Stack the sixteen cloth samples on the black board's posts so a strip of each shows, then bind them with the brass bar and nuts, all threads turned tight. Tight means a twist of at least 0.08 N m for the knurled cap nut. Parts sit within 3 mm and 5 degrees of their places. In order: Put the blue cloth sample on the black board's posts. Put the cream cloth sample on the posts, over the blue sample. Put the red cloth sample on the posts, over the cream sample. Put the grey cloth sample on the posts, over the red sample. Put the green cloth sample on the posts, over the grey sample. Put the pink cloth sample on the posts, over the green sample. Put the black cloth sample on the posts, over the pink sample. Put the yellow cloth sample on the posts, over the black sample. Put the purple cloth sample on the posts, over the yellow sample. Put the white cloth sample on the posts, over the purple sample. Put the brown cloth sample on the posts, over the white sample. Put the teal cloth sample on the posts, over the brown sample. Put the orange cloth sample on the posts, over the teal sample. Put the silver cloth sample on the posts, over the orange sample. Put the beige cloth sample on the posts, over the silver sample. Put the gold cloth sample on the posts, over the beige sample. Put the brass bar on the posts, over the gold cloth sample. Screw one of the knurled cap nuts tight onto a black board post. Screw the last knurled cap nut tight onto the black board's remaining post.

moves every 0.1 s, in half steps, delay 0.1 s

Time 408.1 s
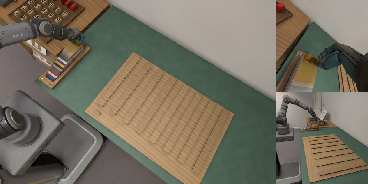C570 R431688388498600500590502543010t513528604i518550605m504551604e366614316

R506498501498630496500
R504498500497630498500
R504498500498630499500
R506500499498630499500
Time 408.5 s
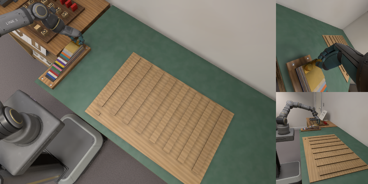C570 R432688388499600501597501476010t513528604i517550605m504551605e362627329

R504500498497626501500
R503500495497594501500
hold
R500500496499518502500
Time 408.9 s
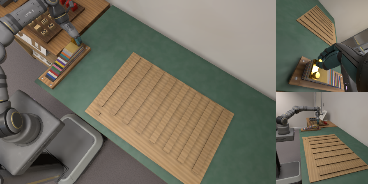C570 R433688389501600501555500417010t512528604i517548605m504551605e376642341

hold
hold
R501498498499504502500t501509497i500497499
R501498498499502502500t500504499i500499500m500499500
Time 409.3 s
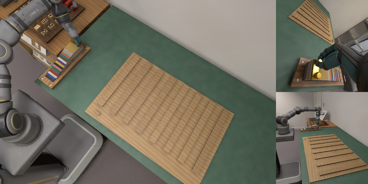C570 R432688388500600501548501412010t513528604i517548605m504551605e379643342

R501500498499466502500t500499500i500501500m500501500
R500498500500420500500t500499500i500501500m500501500
R498498499500384500500t500498500i500502500m500502500e395428446
R498498499498372499500t500498500i500503500m500502500
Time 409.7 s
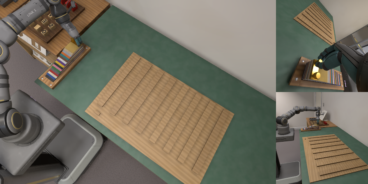C570 R433688389500600501562501422012t513526605i517549605m504552605e374640340

R498500499499370497500t500496500i500504500m500504500
R498500499499368497500m500502500
R497500498501368498500
R497500498500368500500i500502500m500501500
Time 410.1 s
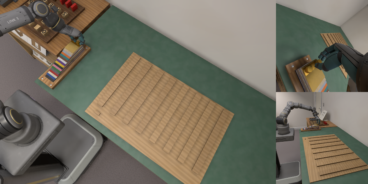C570 R432688389499600500599501487019t513523605i518553605m504555605e361625327

R497504498500372500500i500502500
R499502497500374500500
R499498497503384499500i500502501m500501500
R501492498503392499500
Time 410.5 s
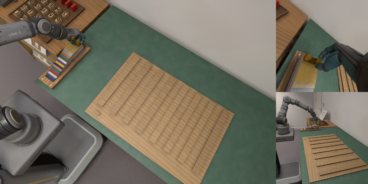C570 R431690388499600499579502561021t513522605i518555605m504556605e373610311

R501490498503400499500
R503492499503398499500
R502492501503394502500
R502494501503384502500
